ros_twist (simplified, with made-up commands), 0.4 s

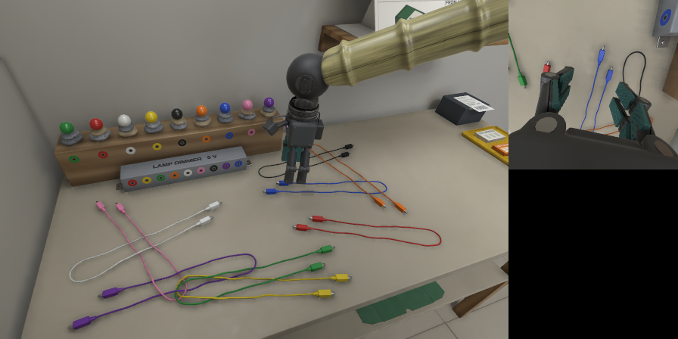R 639 -528 900, 0 1 -100, 66 -75 -1, 73. Base. Camera 371 -55 1351, 48 -58 -66, -75 -66 4

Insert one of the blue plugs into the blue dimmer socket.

twist: {linear: {x: 0.002, y: -0.054, z: -0.029}, angular: {x: 0.00, y: 0.00, z: 0.09}}
gripper: {position: 0.073}
cmd_vel: {linear: {x: 0.000, y: 0.000}, angular: {z: 0.000}}
